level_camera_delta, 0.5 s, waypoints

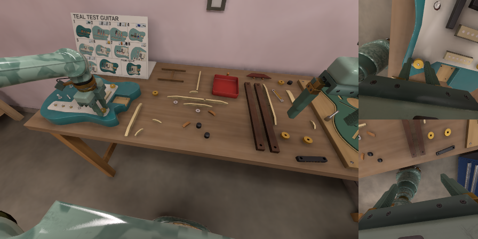R 317 240 198, 0 100 0, 98 0 -17, 110. L -321 437 393, 0 100 0, 13 0 99, 32. Base. Head 10 52. Camera 1360, 0 79 62, 100 0 0

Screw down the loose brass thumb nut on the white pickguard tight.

R500500500 L500500501500502500468 B500500500 E500500
